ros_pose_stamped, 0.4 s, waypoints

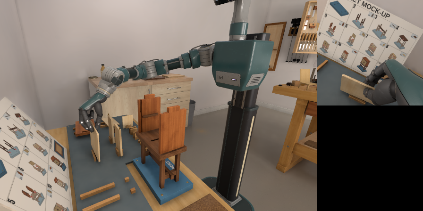R 707 -105 128, 3 25 -97, 100 -1 3, 1, tips 15 37 124, 24 53 126, 7 54 125, -10 40 63, -21 39 56. Base. Camera 788 511 418, -49 -81 -32, -86 52 2
pose: {position: {x: 0.7074, y: -0.1051, z: 0.1280}, orientation: {x: -0.704, y: -0.698, z: -0.101, w: 0.081}}
gripper: {position: 0.0013}
thumb: {thumb_x: 0.0153, thumb_y: 0.0369, thumb_z: 0.1242}
index: {index_x: 0.0243, index_y: 0.0525, index_z: 0.1260}
middle: {middle_x: 0.0065, middle_y: 0.0540, middle_z: 0.1248}
ring: {ring_x: -0.0101, ring_y: 0.0401, ring_z: 0.0626}
little: {little_x: -0.0209, little_y: 0.0393, little_z: 0.0562}
base: {forward: 0.0000, left: 0.0000, turn_left: 0.000}

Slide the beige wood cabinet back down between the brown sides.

pose: {position: {x: 0.6848, y: -0.0799, z: 0.2166}, orientation: {x: -0.707, y: -0.695, z: -0.102, w: 0.081}}
gripper: {position: 0.0000}
thumb: {thumb_x: 0.0161, thumb_y: 0.0437, thumb_z: 0.1224}
index: {index_x: 0.0229, index_y: 0.0476, index_z: 0.1243}
middle: {middle_x: 0.0063, middle_y: 0.0522, middle_z: 0.1238}
ring: {ring_x: -0.0100, ring_y: 0.0405, ring_z: 0.0589}
little: {little_x: -0.0210, little_y: 0.0398, little_z: 0.0533}
base: {forward: -0.0001, left: -0.0002, turn_left: 0.000}
